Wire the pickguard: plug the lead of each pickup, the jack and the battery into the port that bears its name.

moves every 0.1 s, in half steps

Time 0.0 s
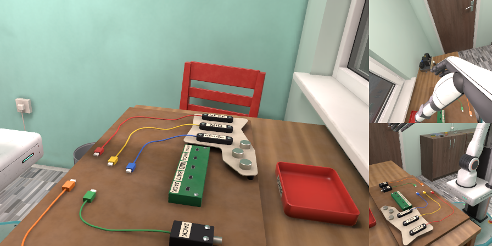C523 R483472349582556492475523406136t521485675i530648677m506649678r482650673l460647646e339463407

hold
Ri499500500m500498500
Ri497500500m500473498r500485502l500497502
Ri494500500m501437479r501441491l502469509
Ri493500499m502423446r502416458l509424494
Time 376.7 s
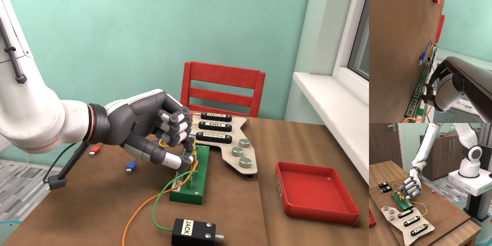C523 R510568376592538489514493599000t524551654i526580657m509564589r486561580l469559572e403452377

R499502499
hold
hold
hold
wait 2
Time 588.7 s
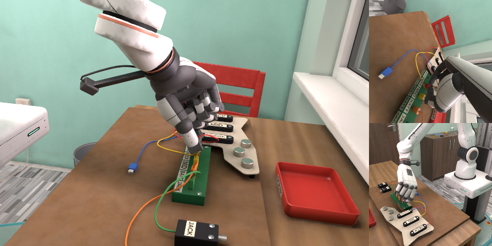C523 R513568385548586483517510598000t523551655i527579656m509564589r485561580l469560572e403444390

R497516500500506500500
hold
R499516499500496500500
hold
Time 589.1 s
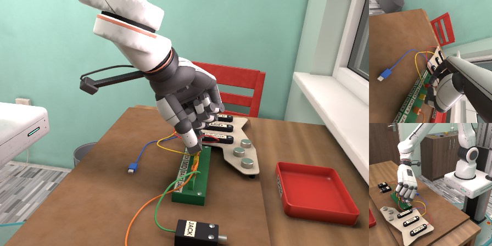C523 R513568385548586482518510598000t523551655i527579656m509564589r485561580l469560572e403444390

hold
hold
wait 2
R497516500499498501500
hold
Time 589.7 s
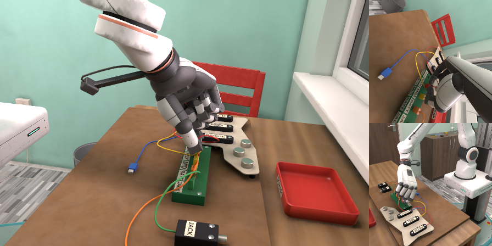C523 R513568385548586482517510598000t523551655i527579656m509564589r485561580l469560572e403444390

R497518500499498501500
R497520500496498501500
R497522500
R496522499499502501500
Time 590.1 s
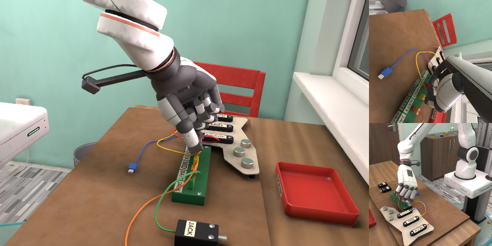C523 R513568385548586481517512598000t523551655i527579656m509564589r485561580l469560572e403444390

R496522499
hold
R496516499
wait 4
R496512499t506525486i504478486m500500501r500500501l501499501
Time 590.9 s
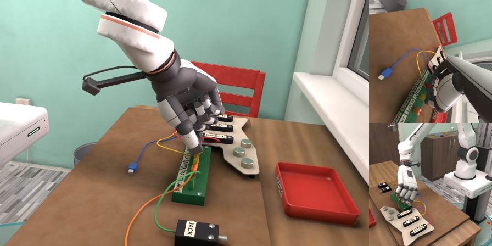C523 R513569385548586480518513598000t522551655i527579656m509564589r485561580l469560572e403444390

R496508499t504513493i502490493m500499507r500498505l501498505
R496504499t503499499i499504499m500498512r501495508l501497509
R496500499t502494500i498509500m499501511r500498506l501497509
R496498501t502492501i498510501m499500509r500499504
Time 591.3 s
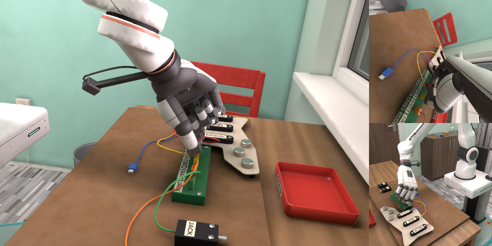C523 R513569385547586480517513598004t524548654i525585656m509563601r486557588l469556582e403444390

R497496500t501492501m500499505r500500503l501499504
R499496499t501495501i500502501m500500502r500500503
R499496499m500500501r500500503
Ri500499500r500500503
